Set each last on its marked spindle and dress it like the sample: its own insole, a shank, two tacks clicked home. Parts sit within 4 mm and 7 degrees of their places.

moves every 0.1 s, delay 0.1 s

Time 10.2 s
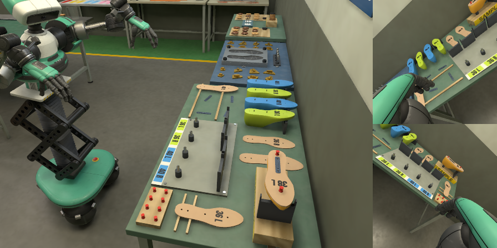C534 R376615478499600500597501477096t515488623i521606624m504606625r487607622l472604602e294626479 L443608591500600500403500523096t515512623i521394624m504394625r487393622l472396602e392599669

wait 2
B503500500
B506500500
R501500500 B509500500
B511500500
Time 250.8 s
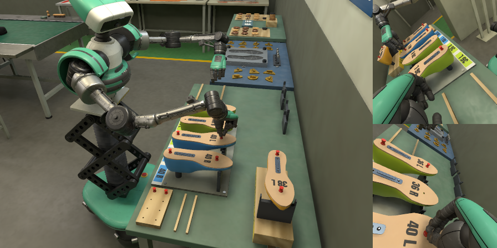C534 R530659472501600501554499584000t515541624i523550625m507550625r490540565l479539559e439632458 L532655582500600500524500597013t517473607i517434608m506457574r490460566l478461559e476622655

R499522498t500504499i500499500m500499499r500500497l501500497
R499528496t501506498m500499499r500500497l500500498
R500532495t502511496i500498499m500497498l500500498
R499533495t502513495m500496498r500500497l500500498
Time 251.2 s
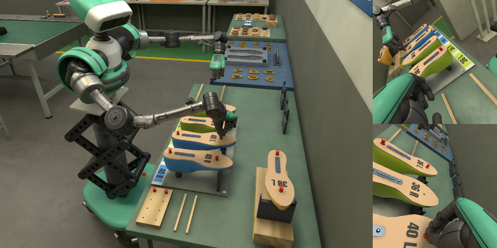C534 R530660473504600502554497584000t514539625i523546624m506548624r490540561l479540555e439633458 L531655583500600500524500597013t517473607i517434608m506457574r490460566l478461559e476622655

R499533495l500501498
Rr500501497l500501498
R498533495498500504500l500501498
Rt502513496r500501498
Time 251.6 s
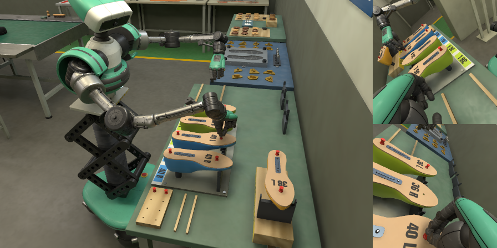C534 R530660473504600501555497584000t514539624i523545623m506547624r490541558l478541552e439634458 L531655583500600500524500597013t517473607i517434608m506457574r490460566l478461559e476622655

Rr500501498l500501499
R498531494l500501499
R498523494
R498512495m500498499r500501500
R497495495t501507498i500503501m500501500r500500501l500499501e499493496
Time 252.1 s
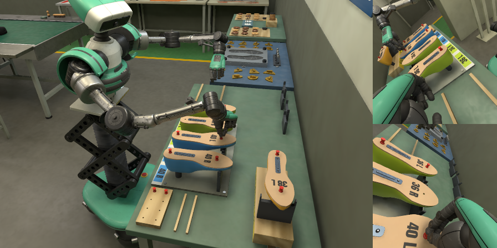C534 R530660473502600501555498584000t514541624i523547624m506549624r490542556l478542551e439633458 L531655583500600500524500597013t517473607i517434608m506457574r490460566l478461559e476622655

R495478494t501498499i501509501m500508500r500499506l501499503e499487494
R486471491500498500500t500491500i501513501m500512500l501498507
R476476487501496499500t500490501i501512501m500511501l501499504
R465491479501495500500t500492501i500507500r500500502
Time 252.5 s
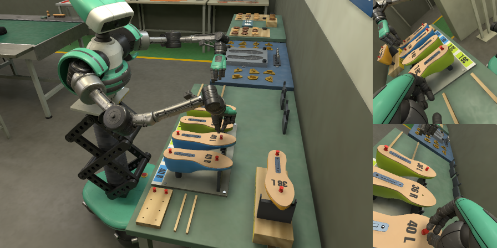C534 R526652469500600500553499585006t515537624i524558625m506558625r490541562l479540556e438630455 L532655582500600500524500597013t517473607i517434608m506457574r490460566l478461559e476622655

R458501473501494500500r500500502l500500502
R454506470501493500500
R453506470502492500500r500500502
R453505470502492500500r500500502l500500501
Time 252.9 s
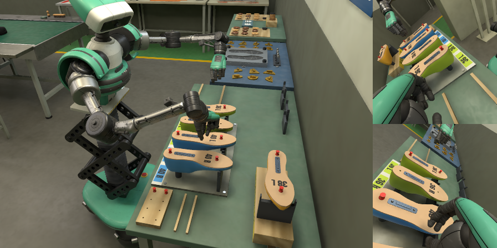C534 R509652458501600502545498589015t515532624i524562625m506562625r490541564l478540558e425632447 L532655582500600500524500597013t517473607i517434608m506457574r490460566l478461559e476622655

R453505470501493500500
R453506470501493500500l500499501
R453506470502493500500e460490487
R454506470502493500500
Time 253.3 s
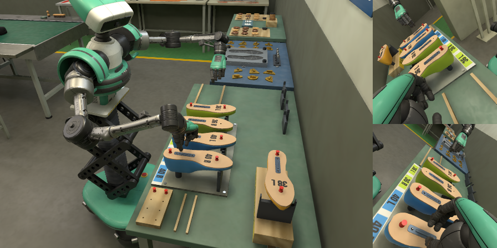C534 R487655444502600504535495594016t515531624i524562625m506562626r490541566l478539559e405630439 L532655582500600500524500597013t517473607i517434608m506457574r490460566l478461559e476622655

R455507471501493500500
R460512475501493500500
R466518479501495500500
R473526483501496500500
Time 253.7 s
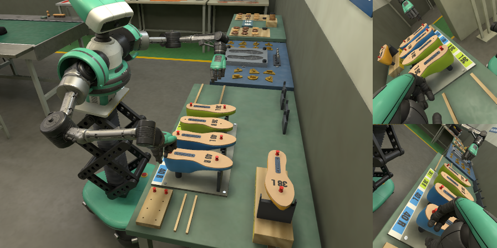C534 R470659434502600506526493596016t515531624i524562625m506562626r490541566l478539560e391624436 L532655582500600500524500597013t517473607i517434608m506457574r490460566l478461559e476622655

R480533487500497500500
R488540492500498500500
R494543495
R498537498
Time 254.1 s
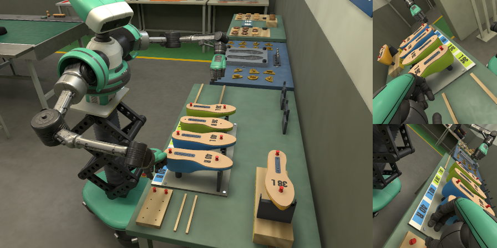C534 R464675430502600507523493597016t515531624i524562625m506562626r490541566l478539560e387625436 L532655582500600500524500597013t517473607i517434608m506457574r490460566l478461559e476622655

R500526500
R500513501
hold
R500500500
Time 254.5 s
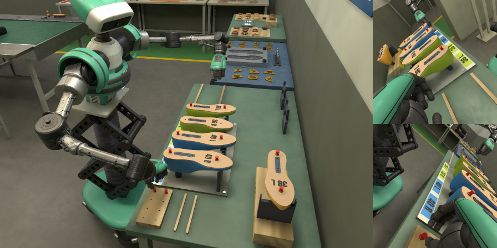C534 R464682430502600507523493597016t515531624i524562625m506562626r490541566l478539560e387628437 L532655582500600500524500597013t517473607i517434608m506457574r490460566l478461559e476622655

hold
R500501500
R500505500
R499510500
R499512500e501503501
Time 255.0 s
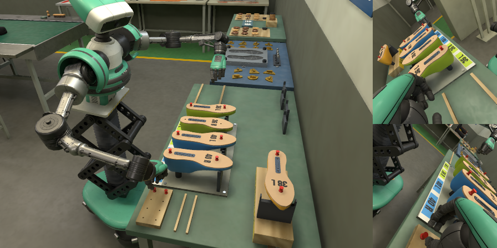C534 R464684430502600507523493597016t515531624i524562625m506562626r490541566l478539560e388629437 L532655582500600500524500597013t517473607i517434608m506457574r490460566l478461559e476622655

R500512500e502503501
R500511500e503504501
R500510500e503503500
R500506500e502503500
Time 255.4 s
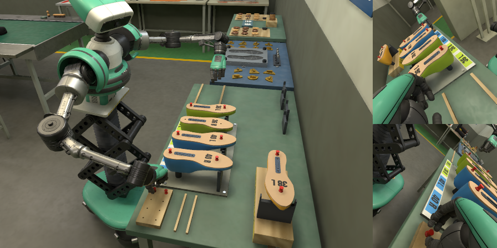C534 R464689430502600507523493597016t515531624i524562625m506562626r490541566l478539560e388630437 L532655582500600500524500597013t517473607i517434608m506457574r490460566l478461559e476622655

hold
hold
Rt500503500i500498500m500497500
Rt500505500i500496500m500494500
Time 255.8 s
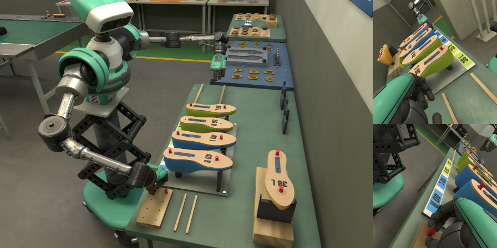C534 R464690429502600507523493597016t515531624i524562625m506562626r490541566l478539560e389630438 L532655582500600500524500597013t517473607i517434608m506457574r490460566l478461559e476622655

Rt500505500
Rt500505500i500496500m500494500
Rt500505500i500496500m500494500
Rt500500499i499495500m500499499
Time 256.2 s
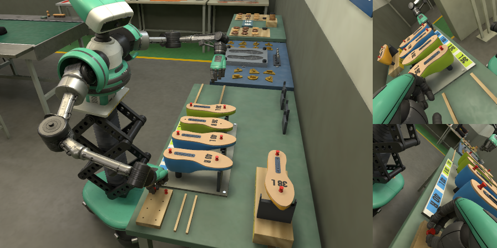C534 R464690429502600507523493597005t515536625i524557625m507556626r490541566l478539560e389630438 L532655582500600500524500597013t517473607i517434608m506457574r490460566l478461559e476622655

Rt500503499i499499500m500498499
Rt500508498i499499499m499496498r500500499l501500499
Rt501511497i499498499m499495498r500500497l501500497
Ri499497499
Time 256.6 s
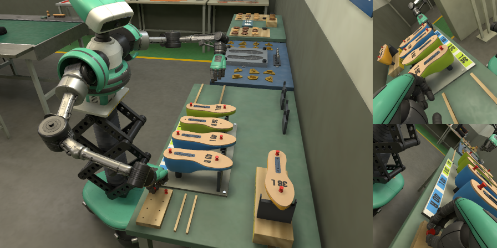C534 R464690429502600507523493597004t515537625i524557626m506555626r490541565l479539558e389630438 L532655582500600500524500597013t517473607i517434608m506457574r490460566l478461559e476622655

R500498500t500509497i499495498m500495498r500500497l501500497
R499490500r500500497l501501497
R499479500t500508498
R499465500r500500497l500500498
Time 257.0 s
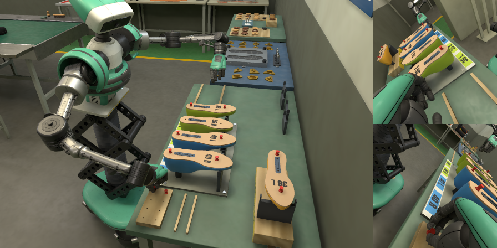C534 R464687429502600507523493597003t516538624i524557625m506555626r490540561l479539555e388630437 L532655582500600500524500597013t517473607i517434608m506457574r490460566l478461559e476622655

R500455501l500500498
R501450505t500509497r500501497
R503451510501501501500
R506456518501502501500i499496499l500501499
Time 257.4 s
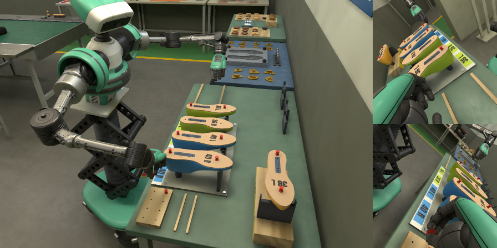C534 R464666431502600507523493597003t515537625i524557625m506554626r491541558l479540553e386621435 L532655582500600500524500597013t517473607i517434608m506457574r490460566l478461559e476622655

R509462525500503500500
R512471533500504500500r499501499l500501499
R515477539500505500500e500491499
R517483546501506500500t499510496i499495498r499501499l500501499e501499500
